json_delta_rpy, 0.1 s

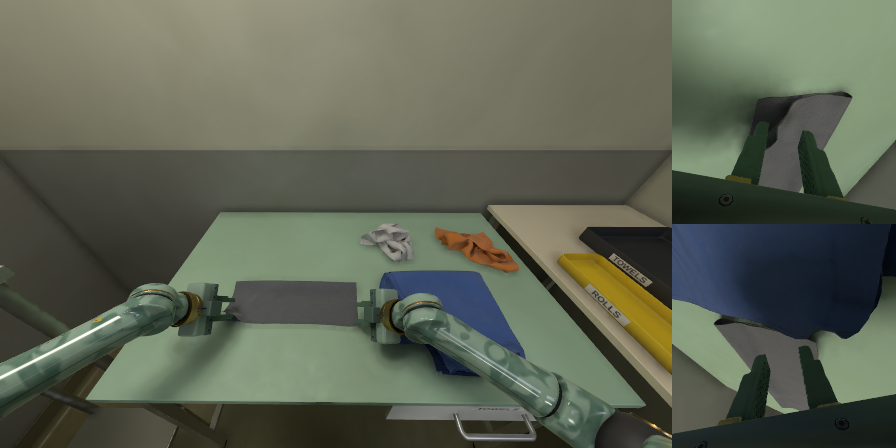R 472 -67 842, 48 47 -74, -85 4 -53, 30. L 486 288 841, 51 -24 -82, 85 1 52, 30. Base. Head 0 38. Camera 152 -3 1389, 79 0 -62, 0 -100 0

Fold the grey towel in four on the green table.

{}
